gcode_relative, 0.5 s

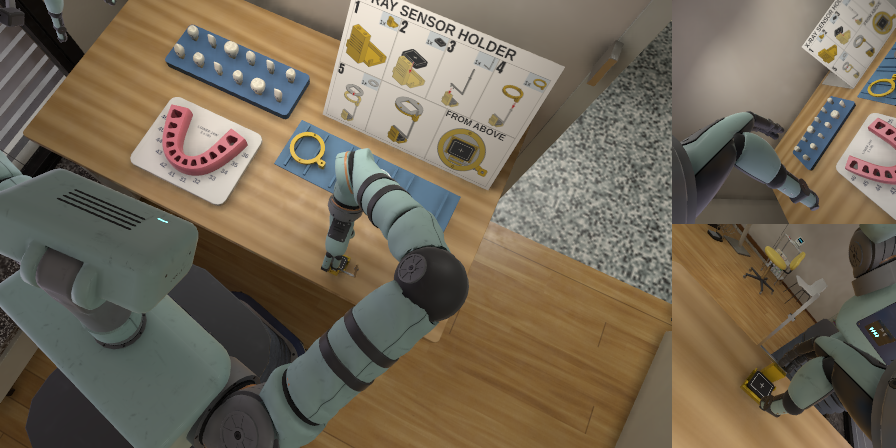R 409 -120 61, -2 -1 -100, -96 -27 2, 46, tips 13 10 104, 18 69 106, 3 69 105. L 386 408 348, -1 0 -100, -100 0 1, 81, tips 13 10 103, 18 -89 104, 3 -90 105. Base. Camera 228 -260 961, 24 20 -95, 65 -76 0

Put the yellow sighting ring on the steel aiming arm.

T1 G91 G1 X-1.0 Y-0.4 Z5.7 A0.0 B0.0 C0.0 S46.2
T1 M100 (index) -0.1 -1.0 0.1
T1 M100 (middle) 1.3 0.4 0.1
T2 G91 G1 X-0.9 Y0.0 Z0.4
